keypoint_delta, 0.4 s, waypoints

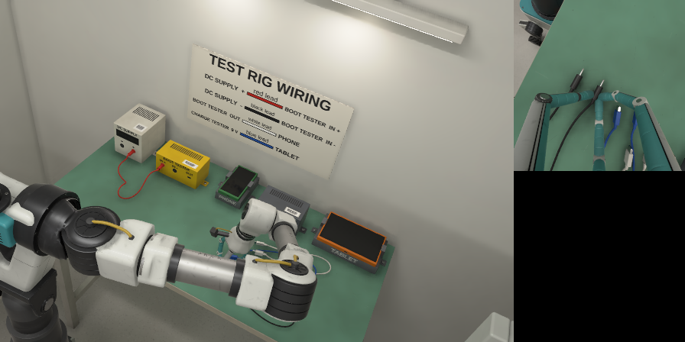R 84 1222 873, -23 97 12, 47 0 88, 4, tips 0 -18 198, 4 1 199, -3 1 198. Base. Camera 1233, 11 68 73, 99 -16 0

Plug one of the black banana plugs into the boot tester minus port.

R478480507485501481520501529t500524492i468483482m530483484 B500500500
